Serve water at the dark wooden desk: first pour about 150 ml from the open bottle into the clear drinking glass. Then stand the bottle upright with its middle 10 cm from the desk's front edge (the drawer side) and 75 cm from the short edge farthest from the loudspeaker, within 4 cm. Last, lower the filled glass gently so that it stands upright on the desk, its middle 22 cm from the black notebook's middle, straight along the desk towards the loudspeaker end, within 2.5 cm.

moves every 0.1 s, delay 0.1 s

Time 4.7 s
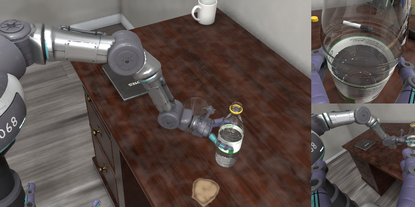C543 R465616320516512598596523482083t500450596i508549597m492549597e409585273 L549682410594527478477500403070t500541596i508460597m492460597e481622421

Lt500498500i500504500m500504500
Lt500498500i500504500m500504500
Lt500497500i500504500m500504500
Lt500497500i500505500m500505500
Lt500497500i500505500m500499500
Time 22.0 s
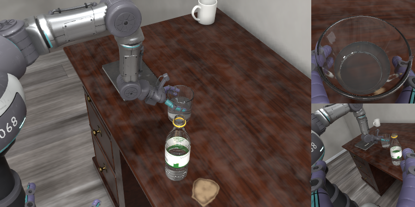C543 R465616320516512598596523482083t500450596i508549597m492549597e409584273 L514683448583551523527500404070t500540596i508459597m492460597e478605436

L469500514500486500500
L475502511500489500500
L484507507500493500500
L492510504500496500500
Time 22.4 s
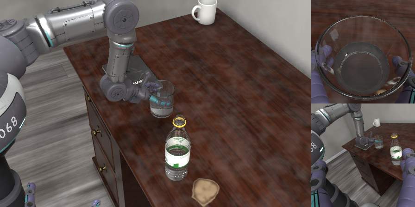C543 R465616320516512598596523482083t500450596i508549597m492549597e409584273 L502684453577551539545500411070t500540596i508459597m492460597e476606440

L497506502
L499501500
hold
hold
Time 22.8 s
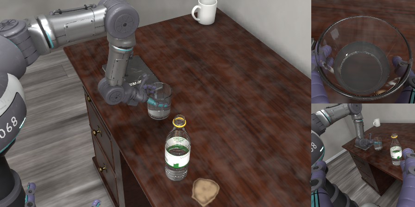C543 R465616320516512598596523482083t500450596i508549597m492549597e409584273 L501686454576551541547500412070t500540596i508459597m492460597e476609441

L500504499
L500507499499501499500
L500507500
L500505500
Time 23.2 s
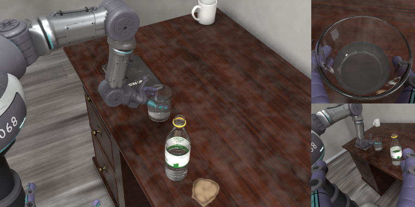C543 R465616320516512598596523482083t500450596i508549597m492549597e409584273 L501688454577551540546499411070t500540596i508459597m492460597e476611441

L499504499
L499503499
hold
hold
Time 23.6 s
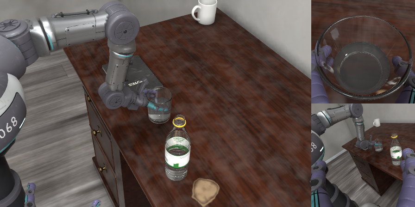C543 R465616320516512598596523482083t500450596i508549597m492549597e409584273 L501690454577551540546499411070t500540596i508459597m492460597e476614441

hold
L500501500t500482501i500514501m500515501
Lt500499500i500500501m500500501
Lt500501500i500499500m500499500
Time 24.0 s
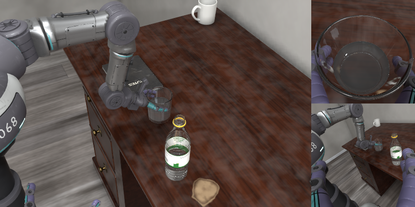C543 R465616320516512598596523482083t500450596i508549597m492549597e409584273 L501690454577551540546500411071t500541596i508458597m492459597e476614440

hold
Lt500500501i500500501m500501500
Lt500500501i500499500m500499500
Lt500504500i500496500m500495500
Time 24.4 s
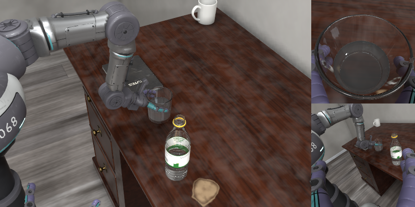C543 R465616320516512598596523482083t500450596i508549597m492549597e409584273 L501691454577551539546499411075t500543596i508456597m492458597e476614440

Lt500509499i500493499m500492500
Lt500511497i500490497m500490498
Li500493496m500493497
Lt500503498i500496498m500496498
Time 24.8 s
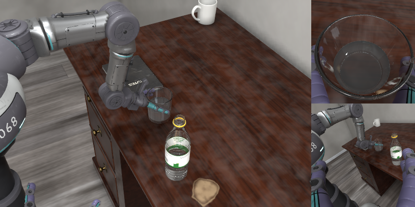C543 R465616320516512598596523482083t500450596i508549597m492549597e409584273 L501691454577551539546499411083t500553595i508448595m492448596e476614440

Li500499499
hold
hold
hold
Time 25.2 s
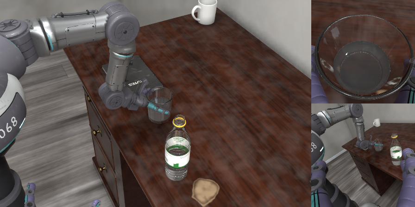C543 R465616320516512598596523482083t500450596i508549597m492549597e409584273 L501691454577551539546499411083t500555594i508446594m492446594e476614440

hold
L495497498
L486492493
L479486489
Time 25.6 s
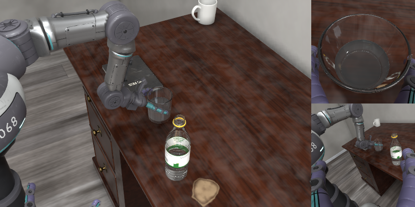C543 R465616320516512598596523482083t500450596i508549597m492549597e409584273 L499690453577551539546499411083t500555594i508446594m492446594e476613441

Re500500500 L476479488e501487499
L476472488
L479466488
L483467491
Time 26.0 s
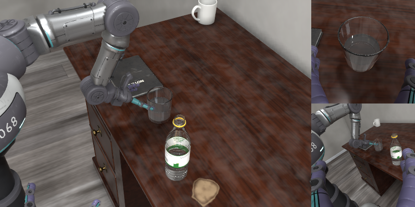C543 R465616320516512598596523482083t500450596i508549597m492549597e409584273 L489679448577551539546499411083t500555593i508446594m492446594e476608441

L488474494
L493484497
L497493499
hold
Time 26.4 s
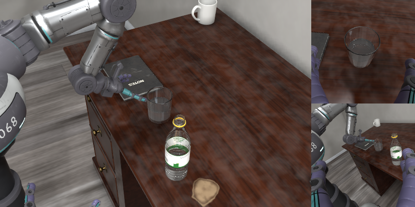C543 R465616320516512598596523482083t500450596i508549597m492549597e409584273 L484669445577551539546499411083t500555593i508446594m492446594e475599441

hold
hold
hold
hold
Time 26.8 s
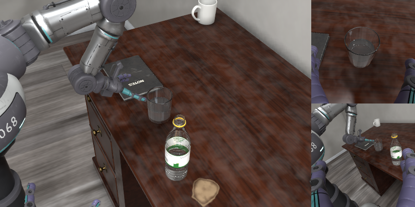C543 R465616320516512598596523482083t500450596i508549597m492549597e409584273 L484669445577551539546499411083t500555593i508446594m492446594e474598441

hold
hold
hold
hold
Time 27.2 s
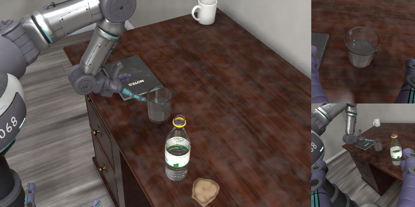C543 R465616320516512598596523482083t500450596i508549597m492549597e409584273 L484669445577551539546499411083t500555593i508446594m492446594e474598441

hold
hold
hold
hold
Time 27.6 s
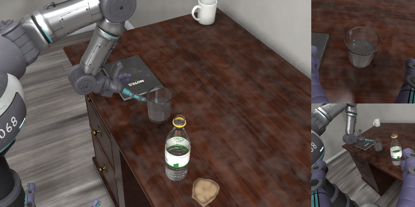C543 R465616320516512598596523482083t500450596i508549597m492549597e409584273 L484669445577551539546499411083t500555593i508446594m492446594e474598441

hold
hold
hold
hold
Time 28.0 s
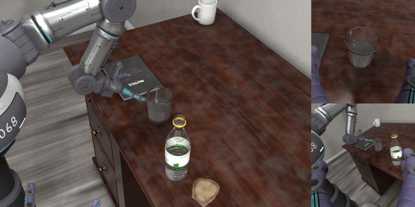C543 R465616320516512598596523482083t500450596i508549597m492549597e409584273 L484669445577551539546499411083t500555593i508446594m492446594e474598441

done
